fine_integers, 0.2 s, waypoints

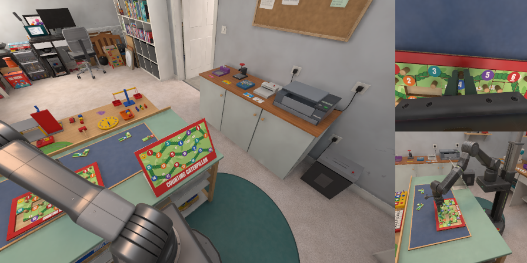R 661 285 800, 0 1 -100, 15 -99 0, 11. Base. Head -38 44. Camera -108 -42 1544, 58 -45 -68, -61 -79 0
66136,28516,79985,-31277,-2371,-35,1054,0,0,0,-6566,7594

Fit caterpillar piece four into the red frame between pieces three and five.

66096,28537,79807,-31281,-2370,-29,33,-6,16,-1,-6539,7596
